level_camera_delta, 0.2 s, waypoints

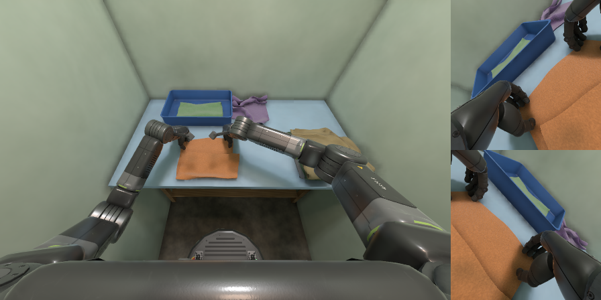R 13 575 474, -1 100 1, -28 -1 96, 34, tips 15 22 124, 21 71 125, 4 71 125, -13 71 122, -28 73 109. L -195 575 463, 0 100 1, -17 1 -98, 33, tips 15 -23 124, 21 -71 125, 4 -71 125, -13 -71 122, -27 -74 109. Base. Head 0 52. Camera 593, 0 80 59, 100 0 0

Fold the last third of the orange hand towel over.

R501503498500500500474t502525493i500487497m500494499r500497500l500495500 L500502498500500500475t502476493i500512497m500506498r500505500l500505500 B500500500
